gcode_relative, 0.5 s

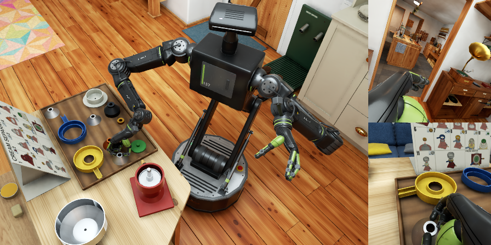R 521 -250 789, 43 24 -87, 49 -87 0, 13, tips 17 26 106, 18 65 108, 7 43 72, -10 40 64, -21 39 57. L 445 369 1141, 89 -20 -41, -30 -93 -20, 96, tips 15 12 123, 21 -106 124, 4 -106 125, -13 -107 122, -28 -104 102. Base. Camera 1061 377 1965, -57 -31 -76, -52 85 3

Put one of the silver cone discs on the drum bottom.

T1 G91 G1 X0.4 Y-0.5 Z14.9 A0.0 B0.0 C0.0 S0.0
T1 M100 (thumb) 0.1 -0.6 0.3
T1 M100 (index) -0.1 0.2 0.7
T1 M100 (middle) 0.0 0.1 -4.6
T1 M100 (ring) 0.1 0.4 -4.5
T1 M100 (little) 0.1 0.9 -2.5
